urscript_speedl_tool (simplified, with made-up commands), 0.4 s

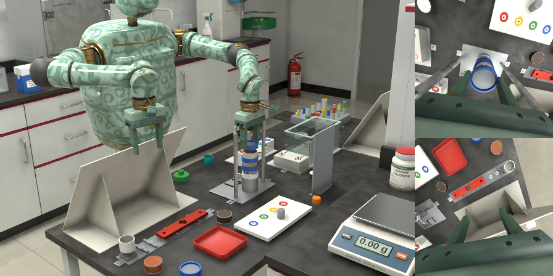R -189 517 1323, 0 100 0, -83 0 -56, 67. L 131 608 1569, 0 100 0, -66 0 -75, 57. Base. Camera 794, -1 35 94, 100 3 0

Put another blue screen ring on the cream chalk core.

right: speedl(in_tool([0.000, 0.000, 0.000, 0.00, 0.00, 0.00]), a=5)
right: rq_move(100)
left: speedl(in_tool([0.001, 0.000, 0.042, -0.02, 0.00, 0.00]), a=5)
left: rq_move(156)
set_base([0.000, 0.000, 0.000])
